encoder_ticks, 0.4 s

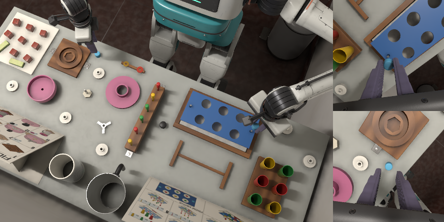R joints 102 80 -110 140 -95 83 -59, 290 -296 87, 0 0 -100, -88 -47 0, 34. L joints 88 80 -85 123 91 -93 10, 356 352 129, 0 0 -100, -54 -84 0, 21. Torso joints 369. Base. Camera 718 199 1185, -26 -12 -96, -40 92 -1
3211,2956,796,3636,972,2994,1380,34,3052,2957,1077,3446,3089,994,2167,21,369,0,0,2048

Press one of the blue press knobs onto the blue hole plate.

3186,2958,782,3632,939,2972,1391,34,3052,2957,1077,3447,3088,994,2167,0,370,0,0,2048
